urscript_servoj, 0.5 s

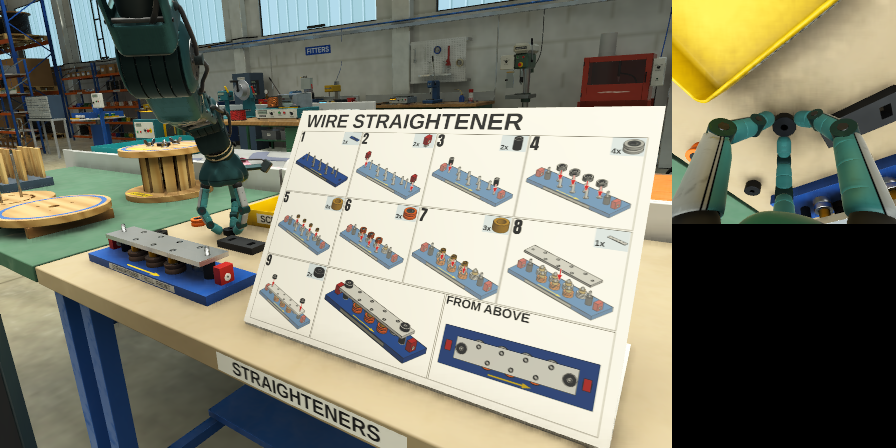R joints -70 30 49 -14 -41 -159, 272 481 22, 0 0 -100, -55 -83 0, 29, tips 0 -22 153, 20 11 153, -20 12 152. Torso joints 843. Base. Camera 79 -476 295, 40 87 -28, 90 -43 -5
servoj([-1.2236, 0.5162, 0.8614, -0.2359, -0.7095, -2.7756])
rq_move(205)
set_thumb([0.000, -0.022, 0.153])
set_index([0.020, 0.011, 0.153])
set_middle([-0.020, 0.012, 0.152])
set_torso([0.843])
set_base([0.000, 0.000, 0.0000])

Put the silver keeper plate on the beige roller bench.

servoj([-1.2902, 0.3689, 1.3850, -0.2596, -1.0985, -2.7384])
rq_move(116)
set_thumb([0.000, -0.050, 0.153])
set_index([0.043, 0.025, 0.153])
set_middle([-0.044, 0.025, 0.152])
set_base([0.000, 0.000, 0.0004])
